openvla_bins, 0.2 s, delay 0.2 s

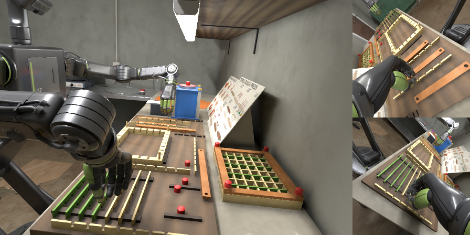R -151 159 442, -6 96 29, -2 -29 96, 2, tips 16 40 121, 21 55 124, 4 58 124, -12 61 122, -28 64 109. L -64 -39 1176, -6 92 40, 19 -38 90, 6, tips 16 -38 123, 21 -57 124, 4 -60 125, -12 -62 122, -28 -64 109. Base. Camera 1232, 7 -96 -28

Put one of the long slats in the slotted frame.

127 139 128 129 126 128 33 128 127 128 128 129 128 128 128 128 128 128 128 128 128 128 127 134 130 128 128 128 39 128 128 128 128 128 128 128 128 128 128 128 128 128 128 128 128 128 128
